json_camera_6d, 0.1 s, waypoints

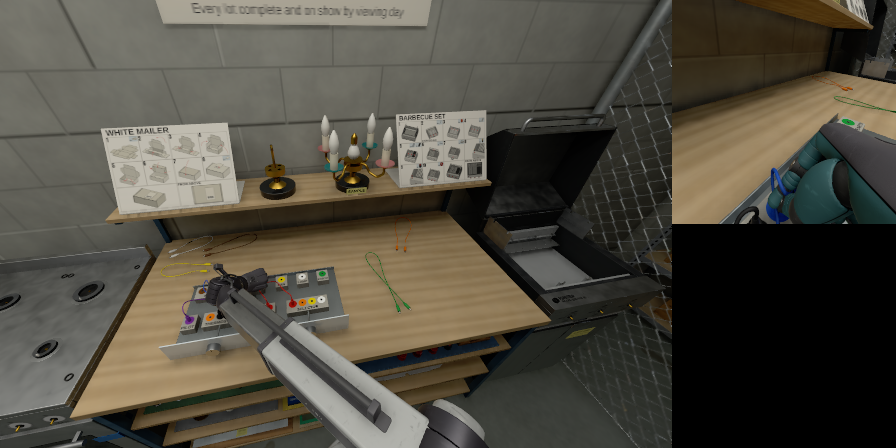R -316 220 961, -23 34 91, 86 -37 36, 0, tips 8 46 121, 20 35 113, 7 34 72, -8 29 63, -17 31 56. Base. Camera 825, 0 -79 -61
{"arm": {"position": [-0.316, 0.220, 0.961], "rotation": [-0.458, -0.865, 0.204, 0.858, -0.370, 0.358], "gripper": 0.000, "thumb": [0.008, 0.046, 0.121], "index": [0.020, 0.035, 0.113], "middle": [0.007, 0.034, 0.072], "ring": [-0.008, 0.029, 0.063], "little": [-0.017, 0.031, 0.056]}, "base": [0.000, 0.000, 0.000]}

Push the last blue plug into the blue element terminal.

{"arm": {"position": [-0.316, 0.217, 0.961], "rotation": [-0.473, -0.859, 0.195, 0.855, -0.395, 0.337], "gripper": 0.001, "thumb": [0.016, 0.056, 0.118], "index": [0.019, 0.045, 0.118], "middle": [0.007, 0.032, 0.070], "ring": [-0.008, 0.029, 0.062], "little": [-0.016, 0.031, 0.057]}, "base": [0.000, 0.001, -0.001]}
